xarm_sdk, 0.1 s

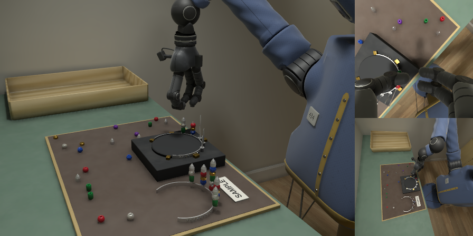R 524 -122 894, 0 1 -100, -67 -74 -1, 16, tips 0 -20 158, 15 19 160, -15 18 160. Base. Camera 767 856 1262, -20 -91 -37, -98 22 0
arm.set_servo_cartesian([524.2, -122.2, 894.4, -179.6, 0.7, -42.5])
arm.set_gripper_position(91)
arm.move_thumb(0.0, -20.2, 158.4)
arm.move_index(15.2, 18.8, 160.0)
arm.move_middle(-15.2, 18.2, 160.0)
base.move(0.0, 0.0, 0.0)

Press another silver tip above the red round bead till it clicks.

arm.set_servo_cartesian([534.3, -168.3, 884.1, -179.9, 0.3, -42.5])
arm.set_gripper_position(93)
arm.move_thumb(0.0, -20.2, 158.5)
arm.move_index(15.2, 18.7, 160.1)
arm.move_middle(-15.2, 19.0, 160.4)
base.move(-0.2, -0.2, 0.0)
